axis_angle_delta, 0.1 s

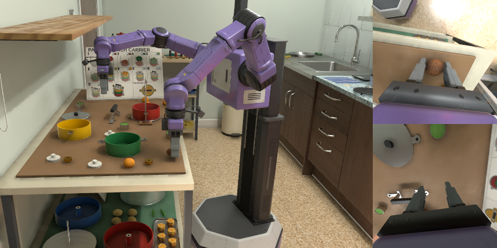R 630 -247 112, 0 0 -100, -26 -97 0, 50. L 486 394 40, 0 0 -100, 29 96 0, 45. Base. Camera 857 1475 536, -34 -88 -33, -94 35 2

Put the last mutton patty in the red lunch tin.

right position: 0.0 0.0 0.0; rotation: 0.45 -0.87 -0.18 0.1
left position: -1.7 -5.2 1.8; rotation: 0.00 0.00 -1.00 13.2; gripper: 4.4
base: 0.0 0.0 0.0
